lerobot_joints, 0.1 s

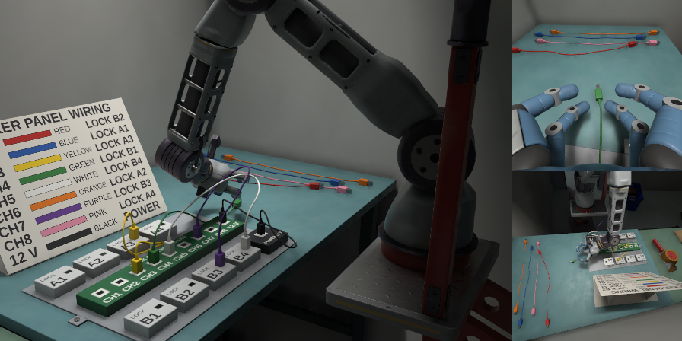R joints -13 46 115 106 -63 69, 798 -104 60, 12 -86 -51, -99 -13 -1, 46, tips 18 -30 130, 18 32 130, -18 19 147, -18 -19 146. Torso joints 391. Base. Camera 50 986 533, 50 -81 -31, -85 -53 1
{"j1.pos": -13.0, "j2.pos": 45.5, "j3.pos": 115.2, "j4.pos": 105.7, "j5.pos": -63.2, "j6.pos": 68.8, "grip.pos": 37, "thumb_x.pos": 18.4, "thumb_y.pos": -30.4, "thumb_z.pos": 130.0, "index_x.pos": 18.4, "index_y.pos": 31.8, "index_z.pos": 130.3, "middle_x.pos": -18.4, "middle_y.pos": 19.4, "middle_z.pos": 146.5, "ring_x.pos": -18.4, "ring_y.pos": -19.3, "ring_z.pos": 146.3, "t1.pos": 391.4, "forward.pos": 0.0, "left.pos": 0.0, "turn_left.pos": 0.0}

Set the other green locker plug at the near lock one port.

{"j1.pos": -13.1, "j2.pos": 46.9, "j3.pos": 113.9, "j4.pos": 106.6, "j5.pos": -64.2, "j6.pos": 68.8, "grip.pos": 37, "thumb_x.pos": 18.4, "thumb_y.pos": -29.7, "thumb_z.pos": 129.7, "index_x.pos": 18.4, "index_y.pos": 31.7, "index_z.pos": 129.9, "middle_x.pos": -18.4, "middle_y.pos": 20.0, "middle_z.pos": 146.2, "ring_x.pos": -18.4, "ring_y.pos": -19.2, "ring_z.pos": 146.3, "t1.pos": 391.5, "forward.pos": 0.1, "left.pos": 0.0, "turn_left.pos": 0.0}
